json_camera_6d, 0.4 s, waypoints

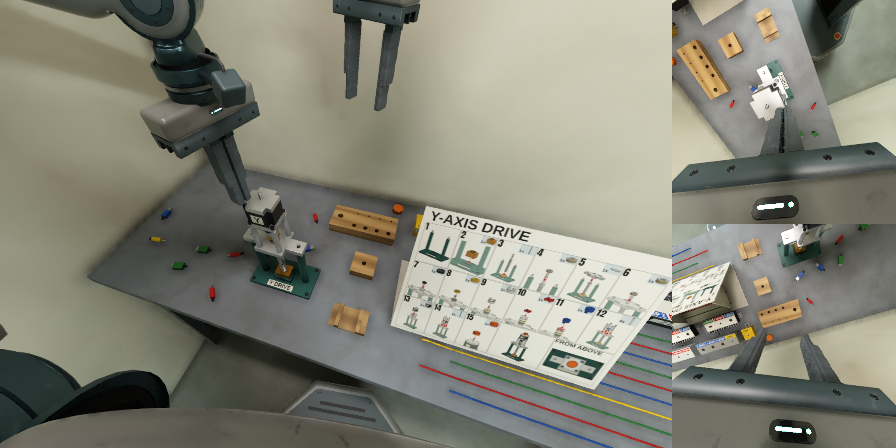R 56 -243 475, -1 64 76, -73 -53 44, 60. L -165 -51 427, 0 64 77, -56 63 -53, 3. Base. Head 9 50. Camera 1397, 0 -64 -77
{"right": {"position": [0.056, -0.243, 0.475], "rotation": [-0.688, 0.552, -0.471, -0.725, -0.529, 0.440], "gripper": 0.060}, "left": {"position": [-0.165, -0.051, 0.427], "rotation": [0.828, 0.431, -0.359, -0.561, 0.635, -0.532], "gripper": 0.003}, "base": [0.000, 0.000, 0.000], "head": [0.151, 0.872]}

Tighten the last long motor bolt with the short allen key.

{"right": {"position": [0.056, -0.242, 0.475], "rotation": [-0.688, 0.552, -0.471, -0.725, -0.529, 0.440], "gripper": 0.060}, "left": {"position": [-0.166, -0.049, 0.428], "rotation": [0.436, 0.691, -0.577, -0.900, 0.334, -0.281], "gripper": 0.000}, "base": [0.000, 0.000, 0.000], "head": [0.151, 0.870]}
